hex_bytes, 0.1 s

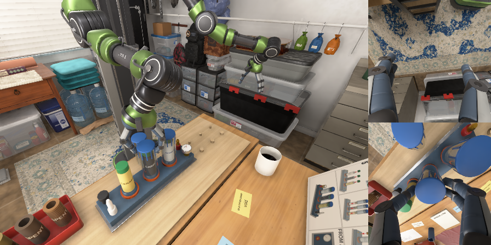R -120 364 370, 0 100 0, 98 0 19, 49, tips 0 -33 145, 12 33 146, -12 33 147. L 389 414 940, 0 100 0, -55 0 84, 126, tips 0 75 145, 12 -74 147, -12 -74 147. Base. Camera 1383, 0 59 81, 100 1 0

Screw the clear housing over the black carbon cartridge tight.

8008008008008008009588007ED801800815800800815800800800800800800800000800800800800800800800800800800800800
